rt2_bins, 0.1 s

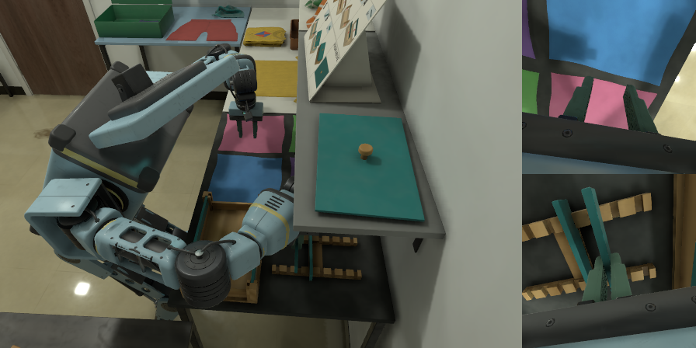R 560 -110 65, 1 0 -100, -100 -5 -1, 7. L 357 288 131, 0 0 -100, -100 -4 0, 40. Base. Camera 563 -700 910, -12 71 -70, 99 14 -3

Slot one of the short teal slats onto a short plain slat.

0 120 126 130 128 126 128 255 128 128 128 128 128 128 162 128 128 128
